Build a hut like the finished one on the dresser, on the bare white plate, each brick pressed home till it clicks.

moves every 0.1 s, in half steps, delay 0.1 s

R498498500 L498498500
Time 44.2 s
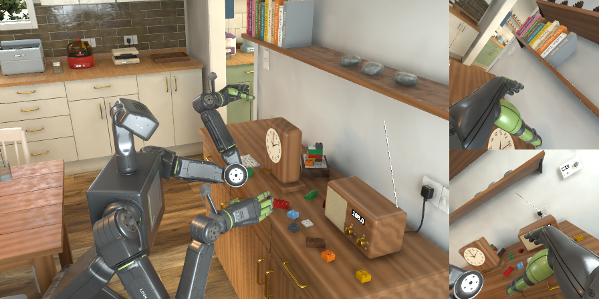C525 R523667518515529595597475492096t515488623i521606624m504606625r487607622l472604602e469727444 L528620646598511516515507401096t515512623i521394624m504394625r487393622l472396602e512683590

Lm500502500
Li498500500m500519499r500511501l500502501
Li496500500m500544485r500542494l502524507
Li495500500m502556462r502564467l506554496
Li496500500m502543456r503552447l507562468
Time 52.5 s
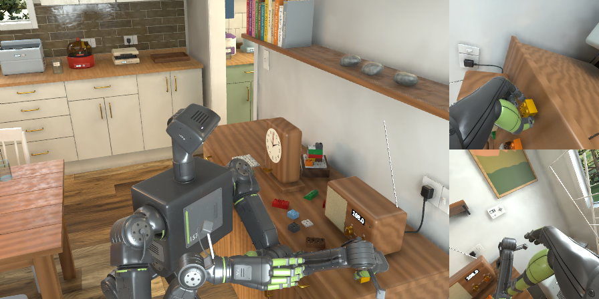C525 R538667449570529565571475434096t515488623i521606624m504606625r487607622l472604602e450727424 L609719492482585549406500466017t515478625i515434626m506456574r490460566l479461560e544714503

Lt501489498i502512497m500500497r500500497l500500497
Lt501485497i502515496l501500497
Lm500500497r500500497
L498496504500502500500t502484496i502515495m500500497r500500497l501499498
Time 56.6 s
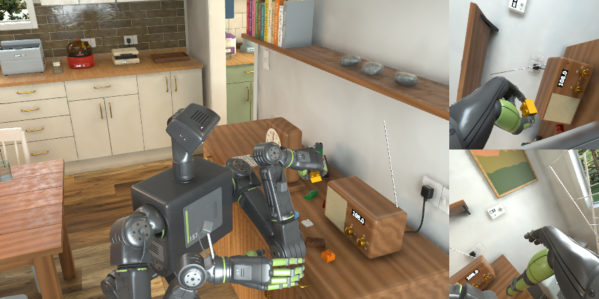C525 R539667449570529565571475434096t515488623i521606624m504606625r487607622l472604602e451727424 L576656537536574557407535512016t515477624i515436625m507455563r489458556l478458551e550697497

B495508527
B493511536
B492513544
B490515552
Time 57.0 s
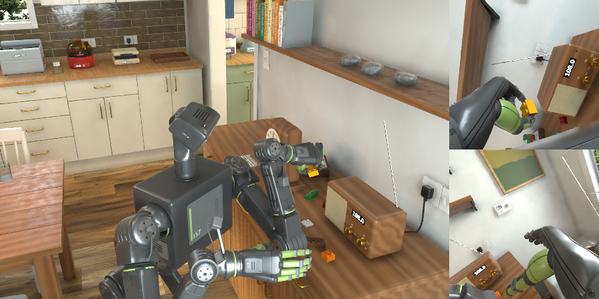C525 R546667461564529572577475441096t515488623i521606624m504606625r487607622l472604602e463727428 L575656552530574560406535504016t515477624i515436625m507455563r489458556l478458551e554696511

B489517559
B488519565
B487521570
B485522573
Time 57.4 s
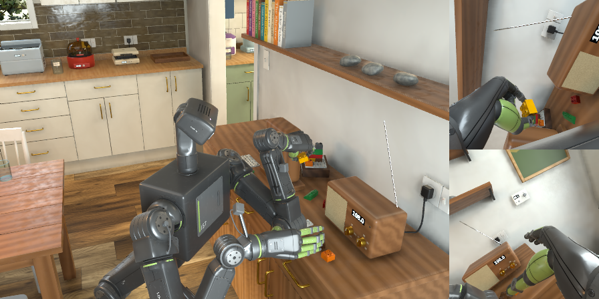C525 R558667485549529582587475457096t515488623i521606624m504606625r487607622l472604602e483727438 L570656580519574564407535486016t515477624i515436625m507455563r489458556l478458551e556696537

B484523577
B484523579
B484523581
B485523580
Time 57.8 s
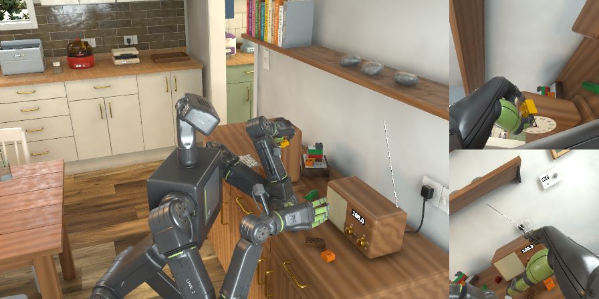C525 R565667520528529591594475478096t515488623i521606624m504606625r487607622l472604602e504727457 L555657615503574567413535465016t515477624i515436625m507455563r489458556l478458551e551696570

B485523578
B485522576
B486521573
B487520569
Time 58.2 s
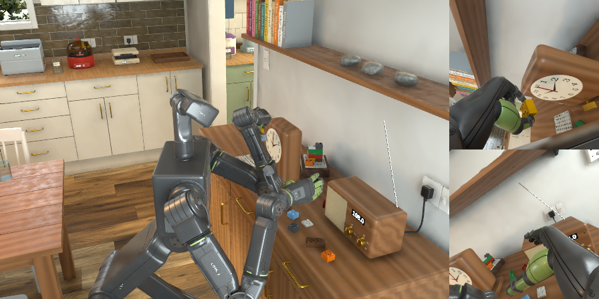C525 R565667555506529596597476502096t515488623i521606624m504606625r487607622l472604602e520727478 L532657645487574565424535445016t515477624i515436625m507455563r489458556l478458551e539696600

B488518563
B489517557
B490515550
B492512542
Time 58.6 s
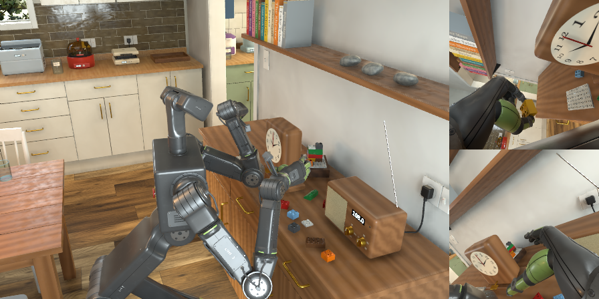C525 R559667582488529595595475520096t515488623i521606624m504606625r487607622l472604602e529727497 L509657664475574562436535432016t515477624i515436625m507455563r489458556l478458551e526696620

B494510534
B496508525
B497505516
hold
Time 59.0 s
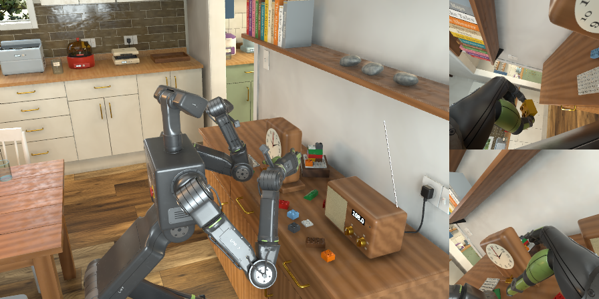C525 R554667595479529593593475529096t515488623i521606624m504606625r487607622l472604602e532727506 L497657672469574559443535426016t515477624i515436625m507455563r489458556l478458551e519697629

hold
hold
hold
Li502514496r500499500
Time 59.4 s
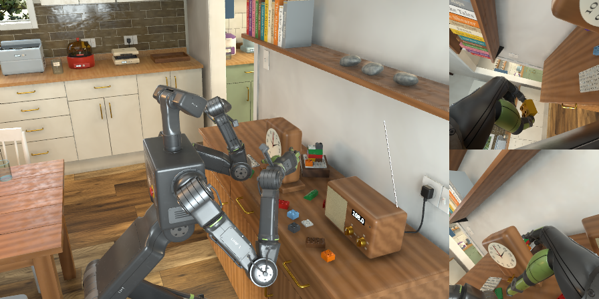C525 R554667595478529593593475529096t515488623i521606624m504606625r487607622l472604602e532727506 L496656672469574559443535426016t515477624i515436625m507455563r489458556l478458551e519697629

hold
hold
hold
L512516500502504502500
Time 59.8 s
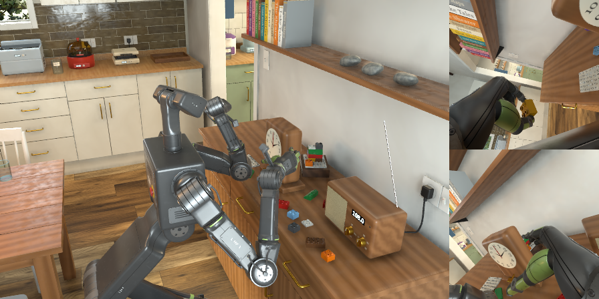C525 R554667595478529593593475529096t515488623i521606624m504606625r487607622l472604602e532727506 L496657672469574559443535426016t515476624i515435626m507455563r490457556l478458551e519697629

L528538501502508506500
L538556508498512508500
L545568520494516510500e458576504
L543576528490520510500e455574514
